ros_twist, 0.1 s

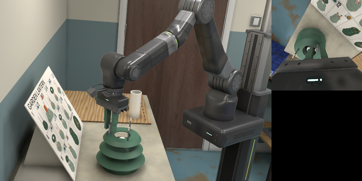R 675 39 967, 0 0 -100, 24 -97 0, 21. Base. Camera 1223 917 1478, -56 -76 -34, -82 56 9

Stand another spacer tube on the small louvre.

twist: {linear: {x: -0.003, y: 0.003, z: 0.135}, angular: {x: 0.00, y: 0.00, z: 0.00}}
gripper: {position: 0.026}
cmd_vel: {linear: {x: 0.000, y: 0.000}, angular: {z: 0.00}}
